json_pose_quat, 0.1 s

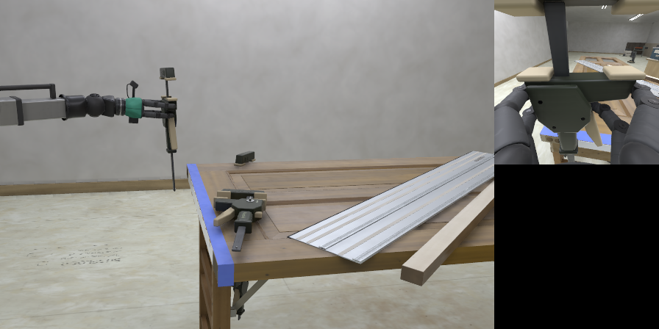R 402 842 1015, 61 78 -8, 79 -61 6, 126, tips 19 -70 146, 18 79 142, -18 26 147, -18 -67 147. Camera 1513 -360 1254, -53 81 -26, 84 55 2
{"arm": {"position": [0.402, 0.842, 1.015], "rotation": [0.279, -0.652, -0.341, -0.618], "gripper": 0.126, "thumb": [0.019, -0.070, 0.146], "index": [0.018, 0.079, 0.142], "middle": [-0.018, 0.026, 0.147], "ring": [-0.018, -0.067, 0.147]}}

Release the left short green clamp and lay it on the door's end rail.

{"arm": {"position": [0.401, 0.842, 1.041], "rotation": [0.277, -0.657, -0.344, -0.611], "gripper": 0.118, "thumb": [0.019, -0.037, 0.151], "index": [0.017, 0.037, 0.150], "middle": [-0.019, -0.017, 0.127], "ring": [-0.019, -0.029, 0.150]}}
